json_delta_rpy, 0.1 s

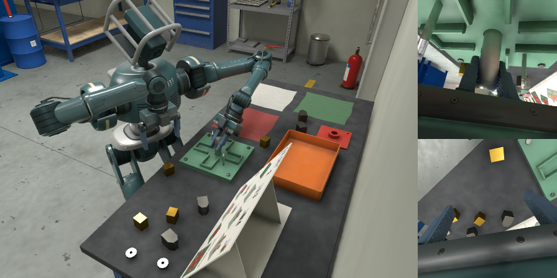R 336 -106 207, 0 0 -100, 0 100 0, 110. L 327 131 67, 5 -64 -77, 100 7 0, 27. Base. Camera 1116 -477 819, -66 48 -58, 59 81 -1

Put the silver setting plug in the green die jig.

{"left": {"position": {"x": 0.0, "y": -0.3, "z": -2.0}, "grip": 0.01}}
